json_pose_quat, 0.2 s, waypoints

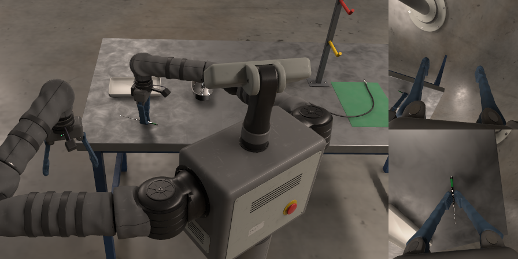R 670 -94 13, 0 0 -100, -65 76 0, 5. L 429 300 177, 0 0 -100, 35 94 0, 124. Camera -491 585 1090, 60 -48 -64, -60 -80 4
{"right": {"position": [0.670, -0.094, 0.013], "rotation": [0.002, 0.346, -0.938, -0.001], "gripper": 0.005}, "left": {"position": [0.429, 0.300, 0.177], "rotation": [0.001, 0.178, 0.984, 0.000], "gripper": 0.124}}

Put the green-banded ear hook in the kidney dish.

{"right": {"position": [0.684, -0.109, 0.011], "rotation": [0.002, 0.431, -0.902, -0.001], "gripper": 0.008}, "left": {"position": [0.430, 0.300, 0.177], "rotation": [0.000, 0.179, 0.984, 0.000]}}
